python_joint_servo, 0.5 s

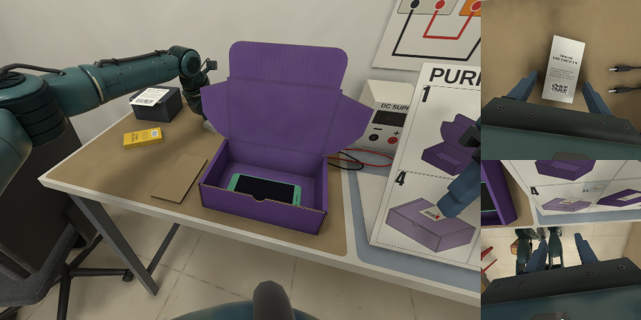R joints 124 66 -90 130 121 -104 68, 295 -246 160, 0 0 -100, 0 -100 0, 50. L joints 94 24 -97 57 96 -63 0, 678 151 22, 35 -22 -91, -53 -85 1, 84. Torso joints 279. Base. Head 7 41. Camera 113 10 365, 75 9 -66, 12 -99 0
right.servo_j([2.165, 1.158, -1.573, 2.268, 2.109, -1.821, 1.180])
right.gripper.move(0.050)
left.servo_j([1.642, 0.427, -1.697, 0.990, 1.682, -1.097, 0.003])
left.gripper.move(0.084)
torso.move(0.279)
base.move(0.000, 0.000, 0.000)
head.move(0.119, 0.720)

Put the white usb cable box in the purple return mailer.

left.gripper.move(0.051)
